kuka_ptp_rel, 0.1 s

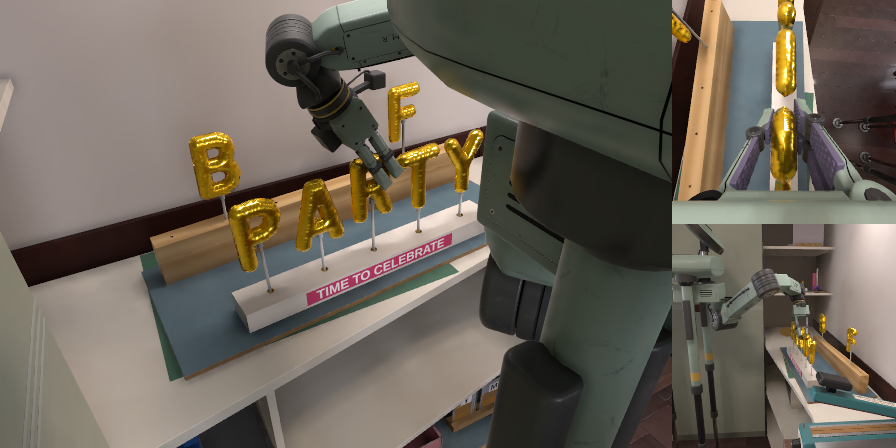R joints 55 120 -83 121 -77 109 150, 621 -53 194, 4 -54 -84, -100 -8 0, 24. Torso joints 605. Camera 2 301 544, 78 -34 -53, -43 -90 -6

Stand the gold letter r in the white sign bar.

PTP_REL {A1 -0.07, A2 -0.14, A3 -0.31, A4 0.15, A5 -0.21, A6 -0.20, A7 0.17}
GRIP(13.6)
